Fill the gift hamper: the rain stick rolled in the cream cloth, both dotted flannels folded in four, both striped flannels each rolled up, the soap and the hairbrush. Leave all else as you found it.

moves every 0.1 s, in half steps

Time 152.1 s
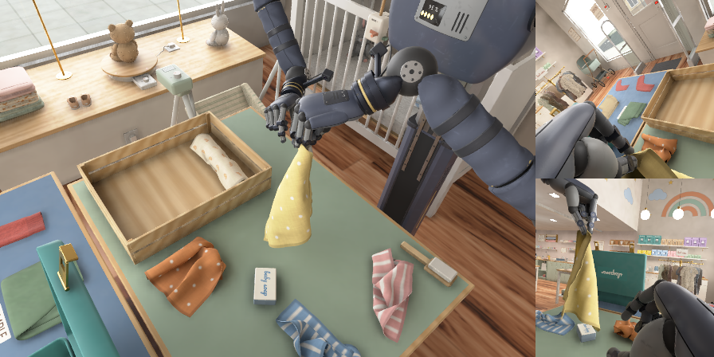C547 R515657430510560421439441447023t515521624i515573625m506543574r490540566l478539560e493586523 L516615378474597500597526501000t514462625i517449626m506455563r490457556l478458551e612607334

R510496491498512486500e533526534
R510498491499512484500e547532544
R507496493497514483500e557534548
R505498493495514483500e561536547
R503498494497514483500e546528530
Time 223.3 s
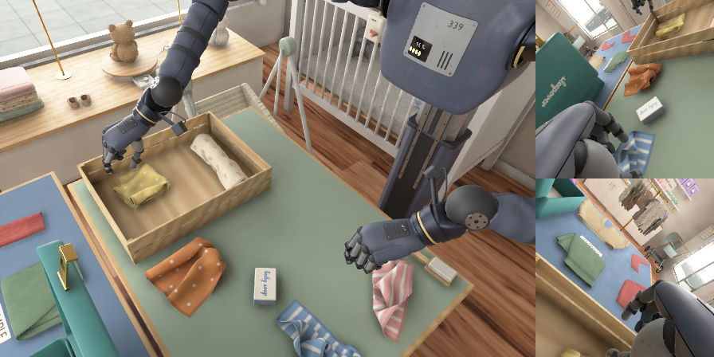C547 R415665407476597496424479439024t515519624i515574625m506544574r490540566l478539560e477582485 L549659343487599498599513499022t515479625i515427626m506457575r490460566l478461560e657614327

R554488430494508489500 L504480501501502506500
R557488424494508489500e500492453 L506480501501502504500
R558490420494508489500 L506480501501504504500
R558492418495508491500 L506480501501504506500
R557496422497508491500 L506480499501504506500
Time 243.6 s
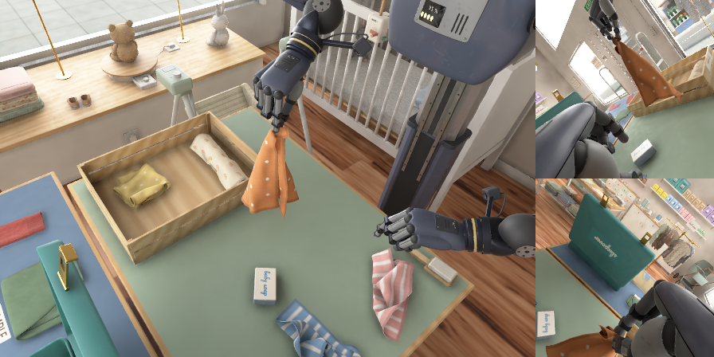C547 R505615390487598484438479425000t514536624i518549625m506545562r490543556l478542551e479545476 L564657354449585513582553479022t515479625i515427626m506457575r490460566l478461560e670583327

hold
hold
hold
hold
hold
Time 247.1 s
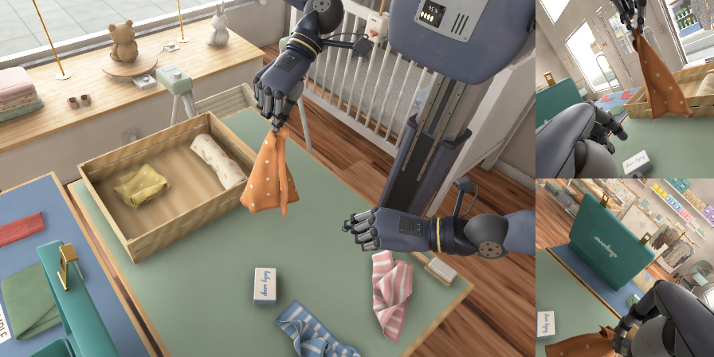C547 R505615390487598484437479425000t514536624i518549625m506545562r490543556l478542551e479545476 L546653355459586532589545492028t515483625i515423626m506457575r490460566l478461560e654582320

L415486502530496481500
L420488505530494481500
L428490506527494482500
L436492508527496484500
L443494511527496484500
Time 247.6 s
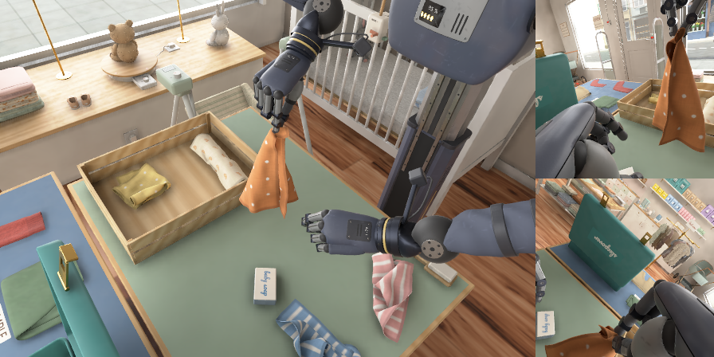C547 R505615390487598484437479425000t514536624i518549625m506545562r490543556l478542551e479545476 L527650357471580552595531506028t515483625i515423626m506457575r490460566l478461560e625571316

L451498514525496486500
L459500517523496485500
L466500521520496487500
L474502524520496487500
L480508525518496489500e470510511
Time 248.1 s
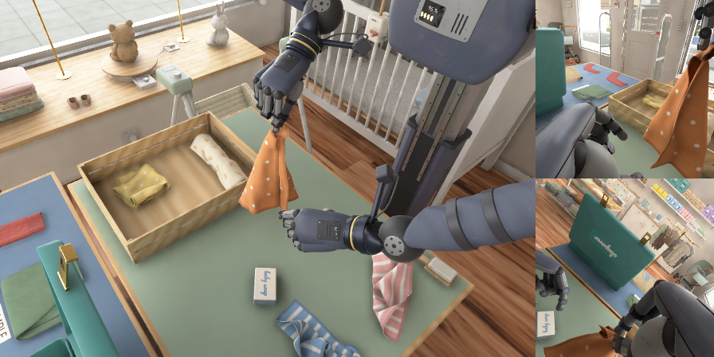C547 R505615390487598484438479425000t514536624i518549625m506545562r490543556l478542551e479545476 L517650363479571567598516514028t515483625i515423626m506457575r490460566l478461560e607566319

L484514526516498488500e482522509
L490520527516498490500e480524511
L494524523515498492500e482522511
L498526522513498494500e486526510
L503522519509498495500e497526506
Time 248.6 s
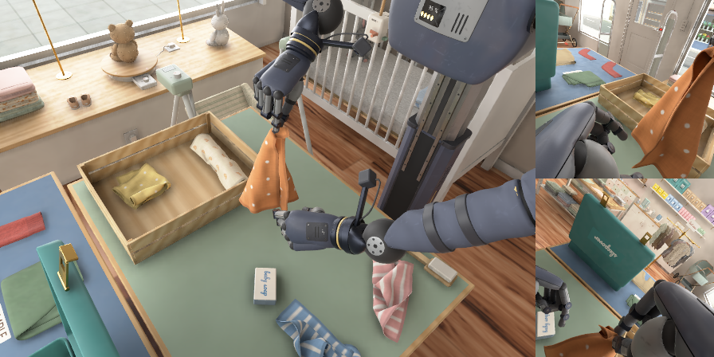C547 R505615390487598484437479425000t514536624i518549625m506545562r490543556l478542551e479545476 L515656369482563576598507517028t515483625i515423626m506457575r490460566l478461560e602572322

L504516515505498497500e504522503
L503508509e504512501
Le502504500
hold
hold
hold
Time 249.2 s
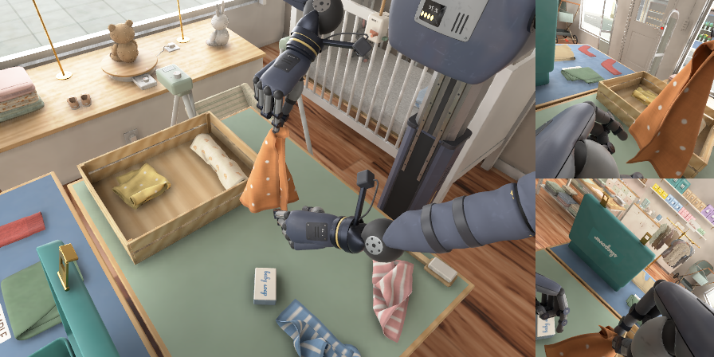C547 R505615390487598484437479425000t514536624i518549625m506545562r490543556l478542551e479545476 L516657371483562576598506518028t515483625i515423626m506457575r490460566l478461560e602575323

hold
hold
hold
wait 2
L499502504
L497506506
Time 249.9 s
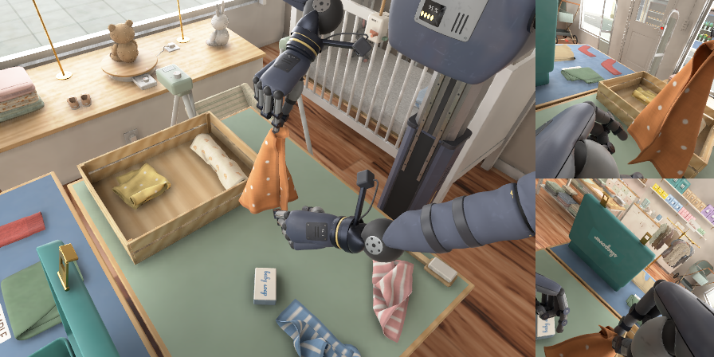C547 R505615390487598484438479425000t514536624i518549625m506545562r490543556l478542551e479545476 L515657371482562576598506518028t515483625i515423626m506457575r490460566l478461560e602575323

L496510512
L496512513
L493514517
L493516517
L493516519
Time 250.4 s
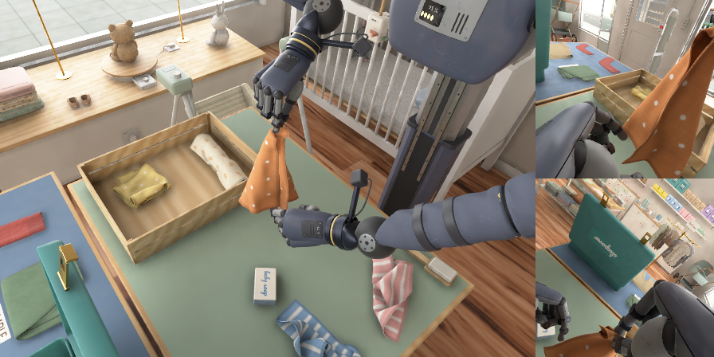C547 R505615390487598484438479425000t514536624i518549625m506545562r490543556l478542551e479545476 L514661375483562577598506518028t515483625i515423626m506457575r490460566l478461560e600579324

L493516519
L493516517
L493512515
L494510511
L496508510
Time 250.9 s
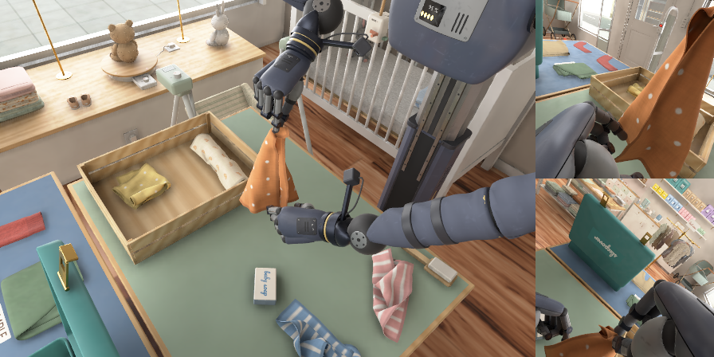C547 R505615390487598484438479425000t514536624i518549625m506545562r490543556l478542551e479545476 L512664379483562577598506518028t515483625i515423626m506457575r490460566l478461560e599584326

hold
hold
hold
Lt500493500i500506500
hold
Lt500493500i500506500
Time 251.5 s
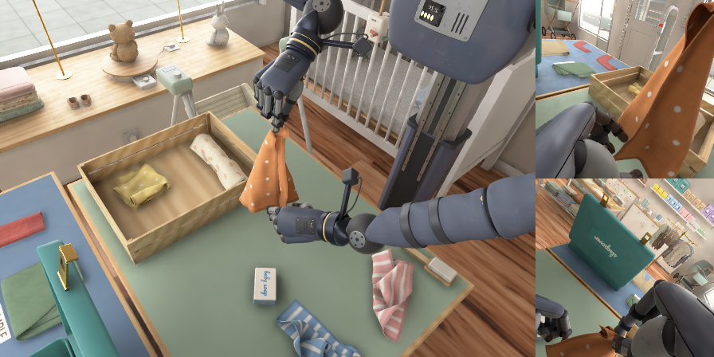C547 R505615390487598484438479425000t514536624i518549625m506545562r490543556l478542551e479545476 L512665380483562576598506518021t515478625i515427626m506457574r490460566l478461560e599584327

Lt500495500i500506500
Lt500495500i500507500
Lt500495500i500507500
Lt500495500i500507500
Lt500495500i501507500
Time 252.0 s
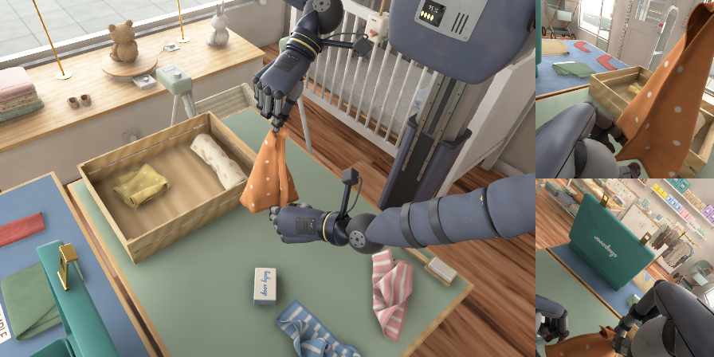C547 R505615390487598484438479425000t514536624i518549625m506545562r490543556l478542551e479545476 L512665380483562576598506518010t515471625i515436626m506457574r490460566l478461560e599584327

Lt500494500i501507500
Lt500494500i501507500
Lt500494500i501507500
Lt500494499i501506499
Lt500494499i500504499
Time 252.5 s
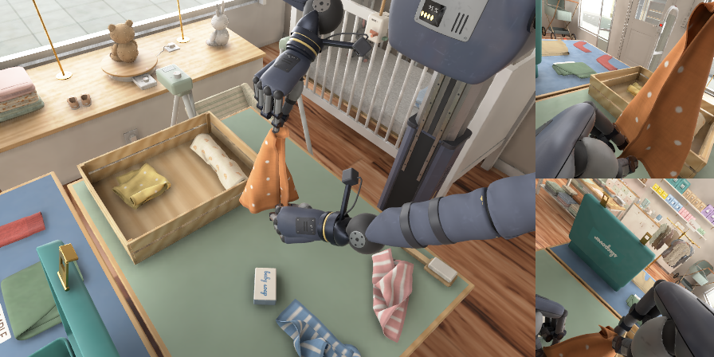C547 R505615390487598484438479425000t514536624i518549625m506545562r490543556l478542551e479545476 L512665380483562576598506518000t515462625i517447626m506457574r490460566l478461560e599584327

Lt500494500i501506499
hold
Lt500493499
Lt500493497i500506498
Lt501486495i501512496m500500498r500500498l501500498
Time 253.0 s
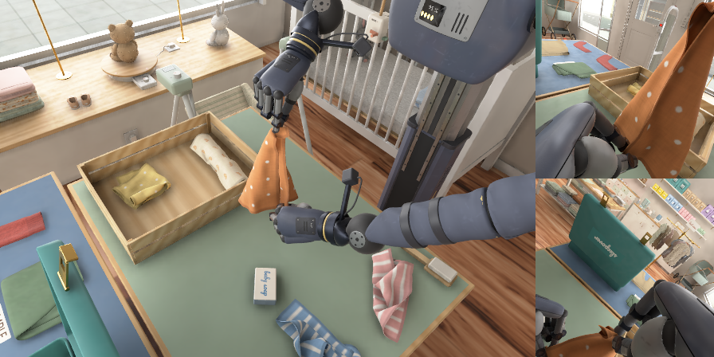C547 R505615390487598484438479425000t514536624i518549625m506545562r490543556l478542551e479545476 L512665380483562576598506518000t515461626i517448626m506457574r490460566l478461560e599584327

Lt502480492i503518492m500500497r500500497
Lt502478492i503519492m500500497r500500497l501500497
R500500502 L502498498t502477492m500500497r500500497
R497500504500504500500 L505494493496500499500i503520492m500500497r500500497l501500497
R493502507500510500500 L508488487490498498500i502520491m500500497r500500497
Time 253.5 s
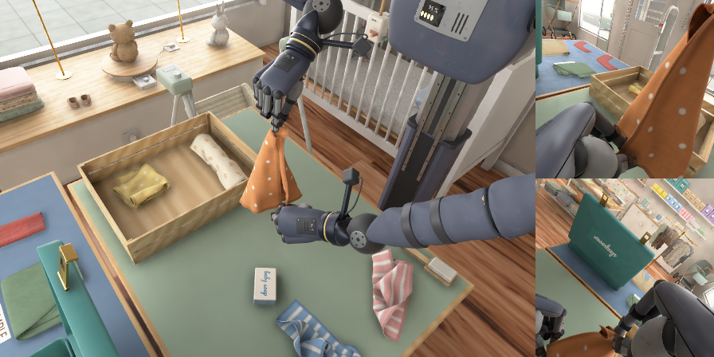C547 R504615390487598484437479425000t514536624i518549625m506545562r490543556l478542551e479545476 L512664379483563576598506518000t515460625i519449626m506457570r490460562l479461556e599584326

R489502508500514500500 L511482482484498499500t502478492m500500497r500500497l500500498
R488504510500516500500 L514476476480498501500m500500497r500499497l500500498
R486506514500518498500 L517472472478498500500m500500497l500499498
R483510515502520498500 L519468471478496498500m500500497r500499498
R483514515502520500500 L519466471478496498500l500499499
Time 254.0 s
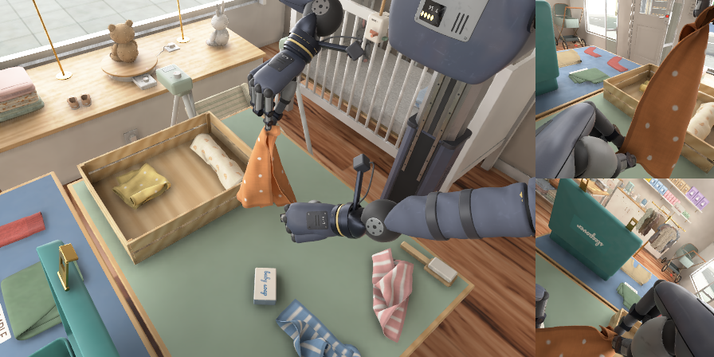C547 R500617393485598487426480436000t514536624i518549625m506545562r490543556l478542551e479547475 L516659372481575563598508519000t514459625i517448626m506457565r490459558l479460552e609579321

R486516514500518500500 L517464472478498500500m500499498r499499499l500499499
R486516512500518500500 L514464474478498500500
R486518512500518500500e499508492 L514462476480496499500m500499499r500499499l500499499
R486522510502516498500e502508486 L514460478480496499500r500499499
R489522508502516498500e500512488 L514460478478498498500
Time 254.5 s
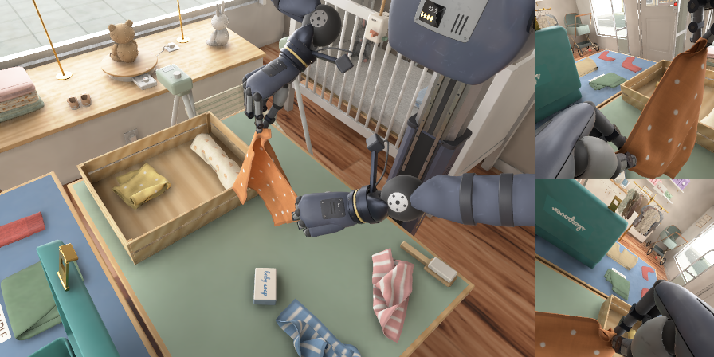C547 R497622397484598490416481449000t514536624i518549625m506545562r490543556l478542551e478550473 L520649364480586546597512521000t514459625i517448626m506455563r490458556l478459551e619575317

R489522506500518500500e501514482 L511458480478498498500r500499499
R491524503500520500500e499518480 L509456483478498500500
R492526501500520500500e502520474 L509456485478496500500
R494524499500520498500 L509456485478496498500
R496522497500518498500 L506460489478496498500
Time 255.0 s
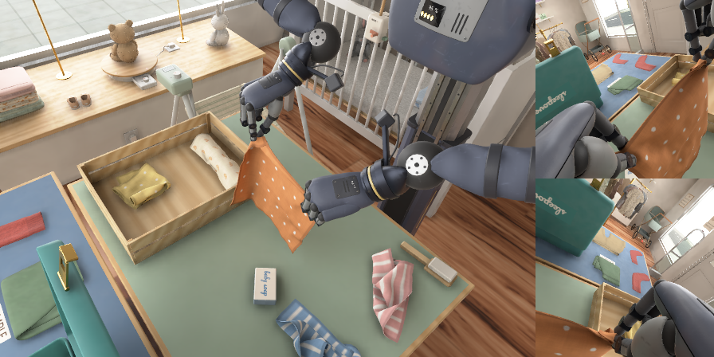C547 R494628397483598493408482464000t514536624i518549625m506545562r490543556l478542551e479554468 L523638359480594527597515521000t514459625i517448626m506455563r490457556l478458551e623568316

R498518498502516500500 L503464492480498499500
R498514498502514500500 L503472494484498499500
R498508498500510500500 L501480494488498500500
R498504498
hold
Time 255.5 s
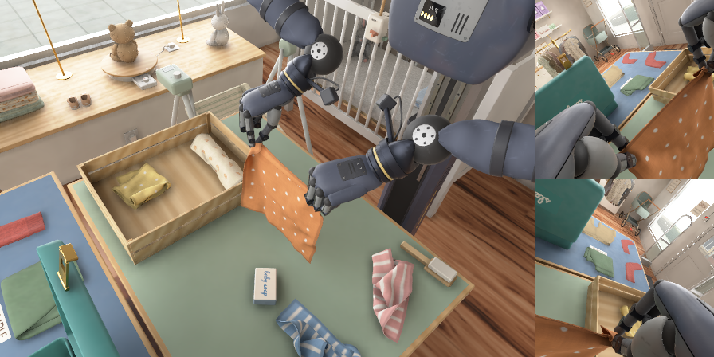C547 R494632397483598495405482474000t514536624i518549625m506545562r490543556l478542551e479558464 L523632357480597514596517521000t514459625i517448626m506455563r490457556l478458551e623565316

R500500500
hold
hold
hold
hold
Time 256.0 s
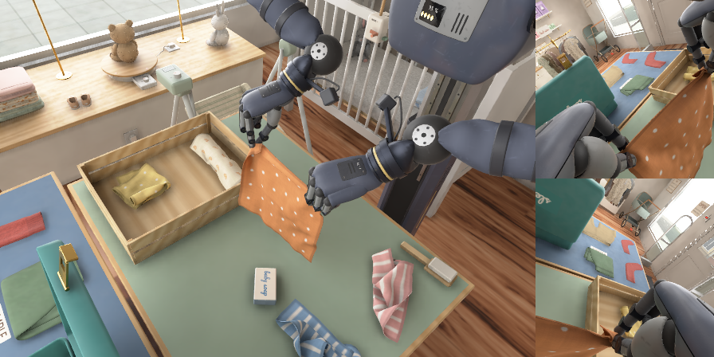C547 R494632397483598495405482474000t514536624i518549625m506545562r490543556l478542551e479558464 L523632357480597514596517520000t514459625i517448626m506455563r490457556l478458551e623565316

hold
hold
hold
hold
hold
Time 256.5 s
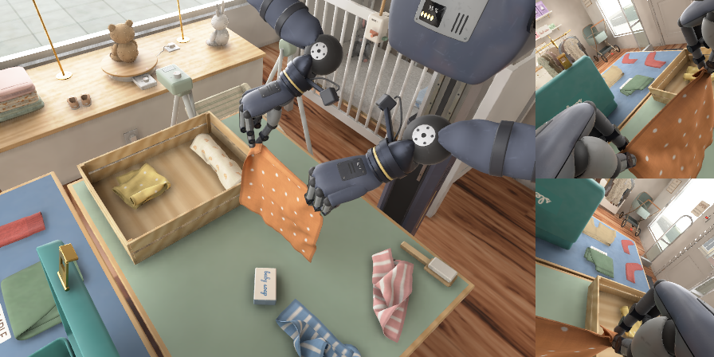C547 R494632397483598495405482474000t514536624i518549625m506545562r490543556l478542551e479558464 L523632357480597514596517520000t514459625i517448626m506455563r490457556l478458551e623565316

hold
hold
hold
hold
hold
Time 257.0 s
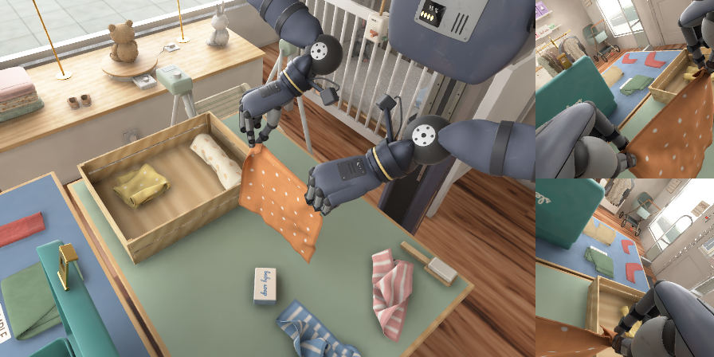C547 R494632397483598495405482474000t514536624i518549625m506545562r490543556l478542551e479558464 L523632357480597514596517520000t514459625i517448626m506455563r490457556l478458551e623565316

hold
hold
hold
hold
hold
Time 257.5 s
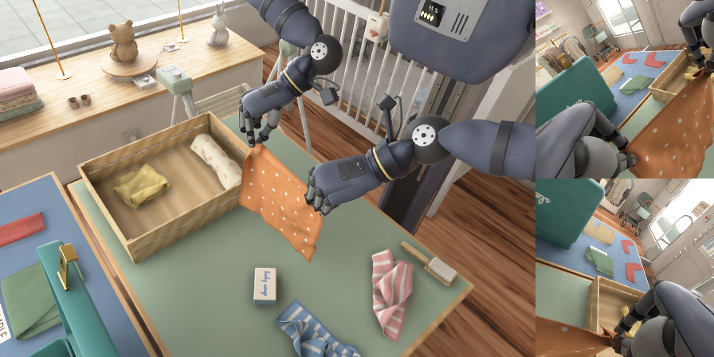C547 R494632397483598495405482474000t514536624i518549625m506545562r490543556l478542551e479558464 L523632357480597514596517520000t514459625i517448626m506455563r490457556l478458551e623565316

hold
hold
R500508502496498497500 L502494502
R502518502491496494500 L499490504500498500500
R503530505485496493500 L499484506500496500500
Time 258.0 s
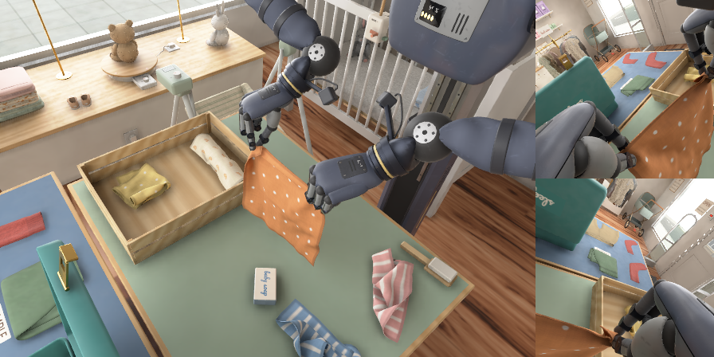C547 R494634396486599491405484473000t514536624i518549625m506545562r490543556l478542551e479559466 L523630357479597514596517521000t514459625i517448626m506455563r490457556l478458551e623564316

R503538505479494492500 L498480510500494500500
R504542503475490490500e495528542 L498476510500492500500
R506544499473490490500e495528542 L498472510500492500500
R511544494471490489500 L498470510500494500500
R516544488471490489500 L498472510500494500500
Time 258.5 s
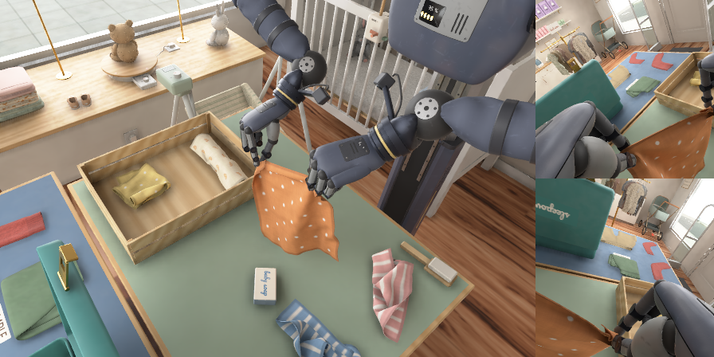C547 R496645395496594467406486468000t514535624i518549625m506545562r490543556l478542551e478567475 L523623360478597512595518527000t514459625i517448626m506455563r490457556l478458551e622562316

R519540481471488489500 L498472510500492500500e486480502
R520536475471488489500 L498472510500492500500e486480500
R523532471472490487500e512558526 L498472510500492500500
R525526470474490488500 L498472510500494500500
R527522472475490490500 L498474510500494500500
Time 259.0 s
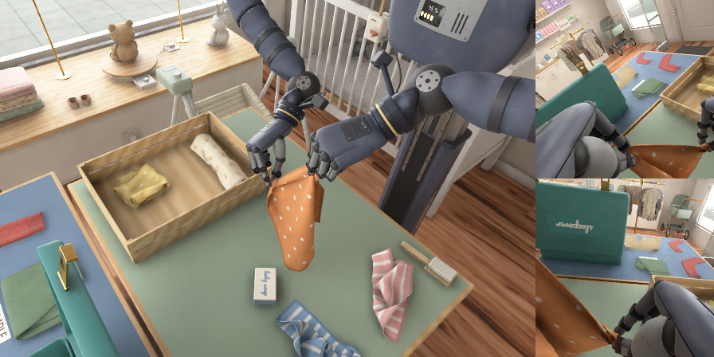C547 R503653387510584446408487462000t514535624i518549625m506545562r490543556l478542551e480581481 L522616362478597511593518534000t514459625i517448626m506455563r490457556l478458551e619558316

R525516470477490492500e515546509 L499476508500494500500
R521512473481494493500e514544510 L499482506
R515508480487496494500e513534508 L499486504500496500500
R508504489492498497500
hold
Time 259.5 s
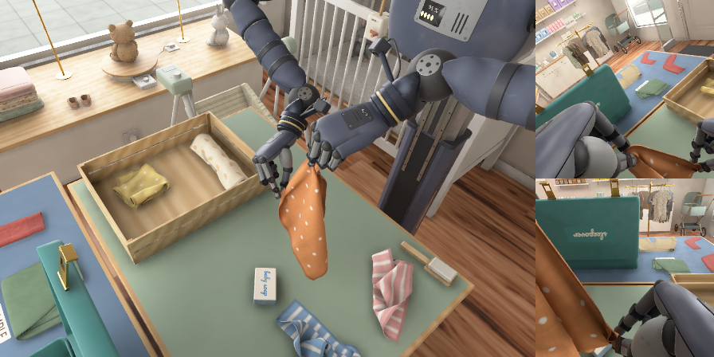C547 R508655382517576437409487460000t514535624i518549625m506545562r490543556l478542551e483589483 L522613364477597510591517537000t513459625i517448626m506455563r490457556l478458551e617556316

L500498500
hold
hold
Rt502513495i501489495m500500502r500500502l500499501
Rt502498499i499508500m500499507r500497503l501498503
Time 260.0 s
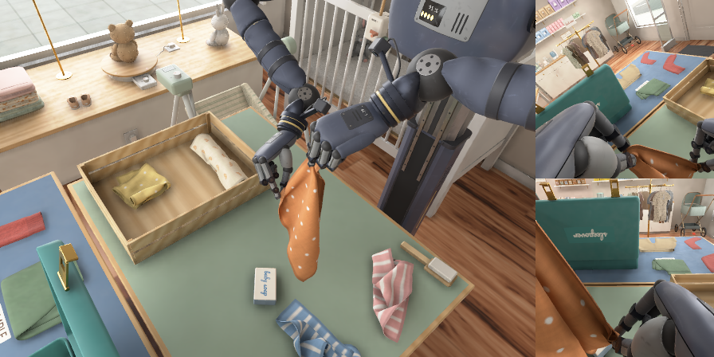C547 R508655382517575437409487460000t513535624i517549625m506545564r490543557l478541551e483590483 L522613364477597510591517537000t513459625i517448626m506455563r490457556l478458551e617556316

R502500500t501485500i497526502m500500508r500498506l501498507
Rt502482500i498526500m500500506r500498508l501498507
Rm500501503
Rt500494500i500506499m500500502r500500504
Rm500499503l500500501
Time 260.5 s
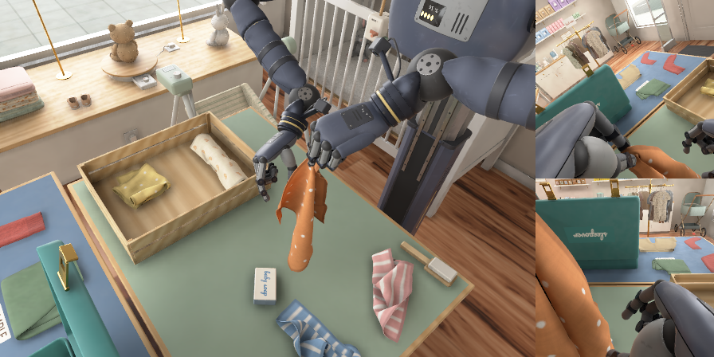C547 R508655382517576437409487460027t515518624i515576625m506545572r490540566l479539559e483590483 L522613363477597510591517537000t513459625i517448626m506455563r490457556l478458551e617556316

hold
hold
hold
hold
hold
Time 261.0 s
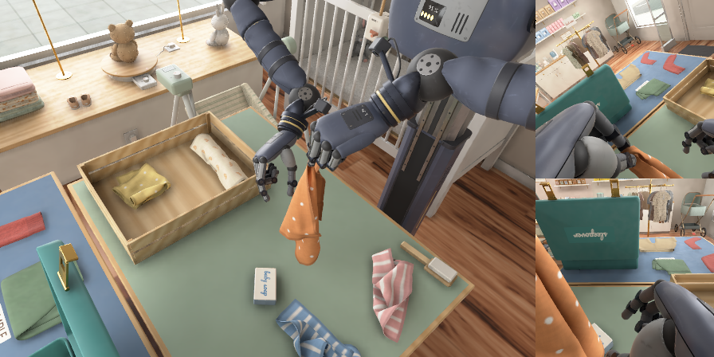C547 R508655382517576437409487460027t515518624i515576625m506544574r490540566l479539560e483590483 L522613363477597510591517537000t513459625i517448626m506455563r490457556l478458551e617556316

hold
hold
hold
R497494504
R496488510
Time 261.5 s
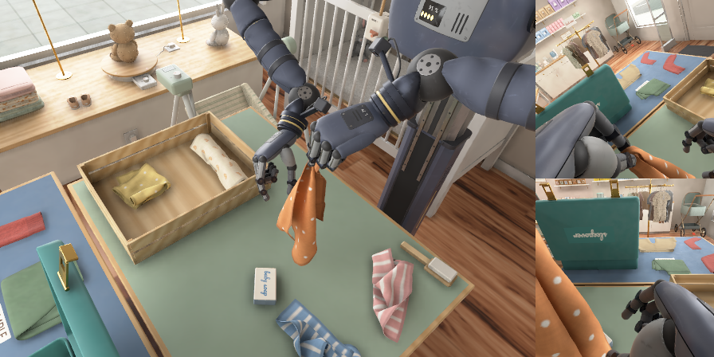C547 R507655382517576437409487460027t515518624i515576625m506544574r490540566l479539560e483589484 L522613363477597510591517537000t513459625i517448626m506455563r490457556l478458551e617556316

R495480517
R494474523
R494470525
R494472523
R495478517
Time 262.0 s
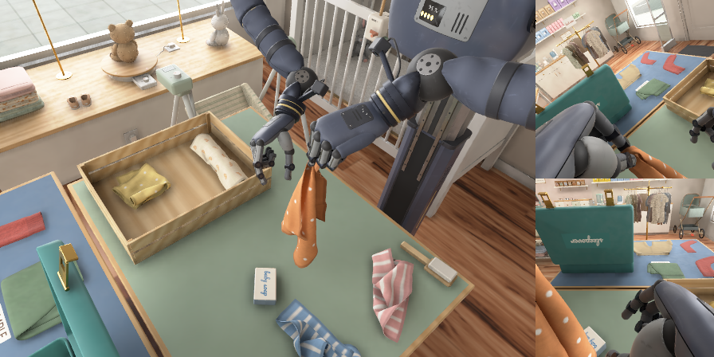C547 R506648388517576437409487460027t515518624i515576625m506544574r490540566l479539560e482585491 L522613364477597510591517537000t513459625i517448626m506455563r490457556l478458551e617556316

R498484512
R499492508e497490506
hold
R500500500
hold
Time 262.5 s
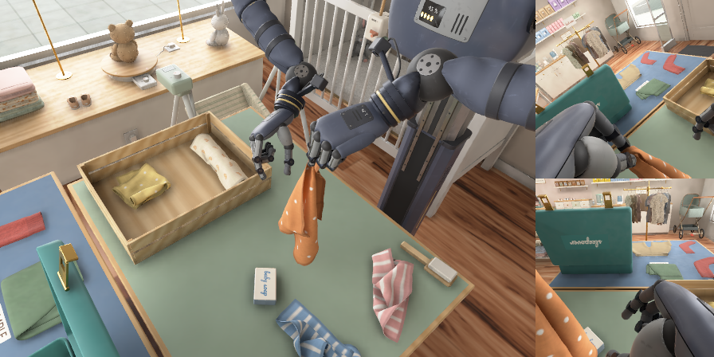C547 R506646390517576437409487460027t515518624i515576625m506544574r490540566l479539560e481583493 L522613363477597510591517537000t513459625i517448626m506455563r490457556l478458551e617556316

hold
hold
hold
hold
hold
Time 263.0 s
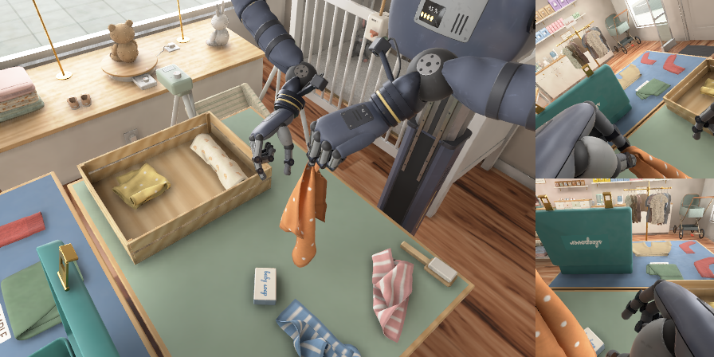C547 R506646389517576437409487460027t515518624i515576625m506544574r490540566l479539560e481583492 L522613363477597510591517537000t513459625i517448626m506455563r490457556l478458551e617556316

hold
hold
hold
hold
hold
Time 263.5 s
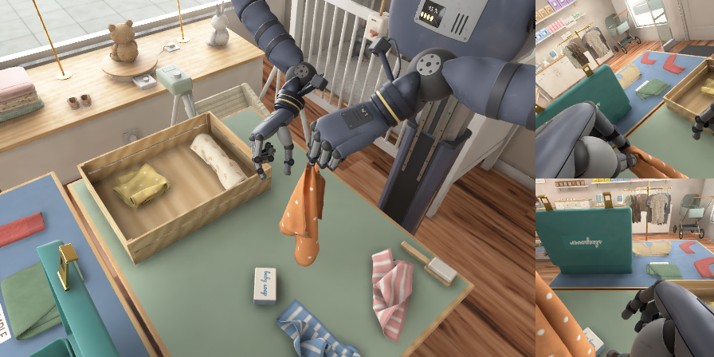C547 R506646389517576437409487460027t515518624i515576625m506544574r490540566l479539560e481583492 L522613363477597510591517537000t513459625i517448626m506455563r490457556l478458551e617556316

hold
hold
hold
hold
hold
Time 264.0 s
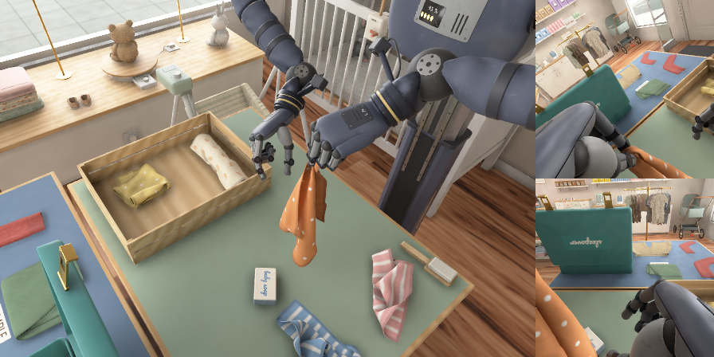C547 R506646389517576437409487460027t515518624i515576625m506544574r490540566l479539560e481583492 L522613363477597510591517537000t513459625i517448626m506455563r490457556l478458551e617556316

hold
hold
hold
hold
hold
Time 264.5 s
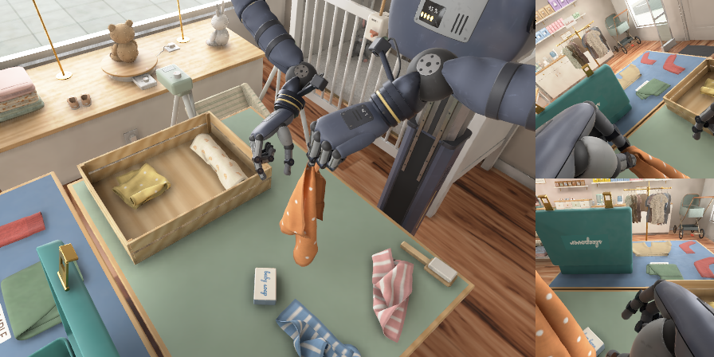C547 R506646389517576437409487460027t515518624i515576625m506544574r490540566l479539560e481583492 L522613363477597510591517537000t513459625i517448626m506455563r490457556l478458551e617556316

hold
hold
hold
hold
hold
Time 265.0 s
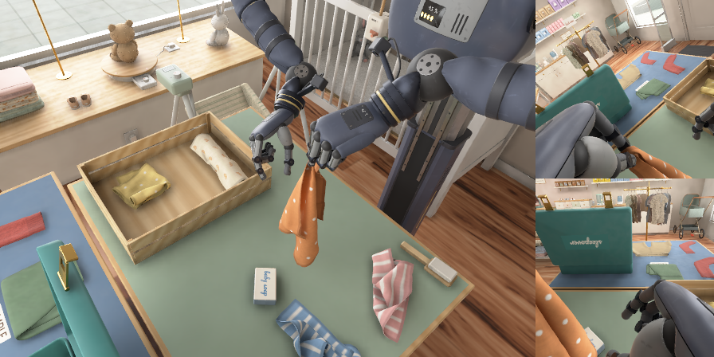C547 R506646389517576437409487460027t515518624i515576625m506544574r490540566l479539560e481583492 L522613363477597510591517537000t513459625i517448626m506455563r490457556l478458551e617556316

hold
hold
hold
hold
hold
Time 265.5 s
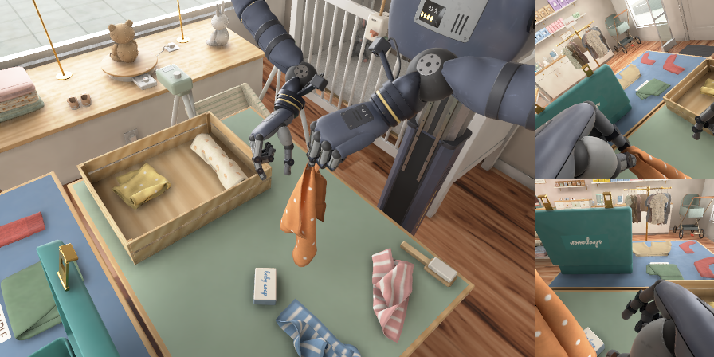C547 R506646389517576437409487460027t515518624i515576625m506544574r490540566l479539560e481583492 L522613363477597510591517537000t513459625i517448626m506455563r490457556l478458551e617556316

hold
hold
hold
hold
hold
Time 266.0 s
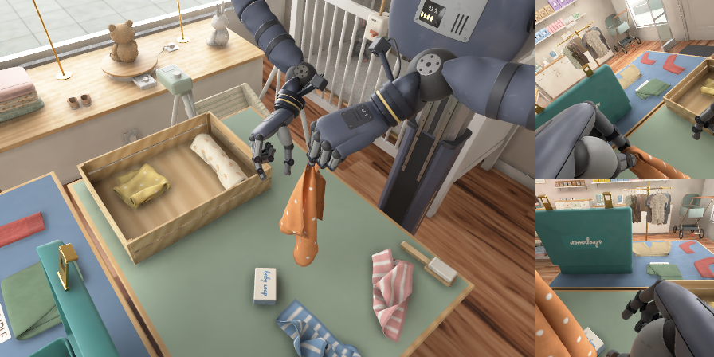C547 R506646389517576437409487460027t515518624i515576625m506544574r490540566l479539560e481583492 L522613363477597510591517537000t513459625i517448626m506455563r490457556l478458551e617556316

hold
hold
hold
hold
hold
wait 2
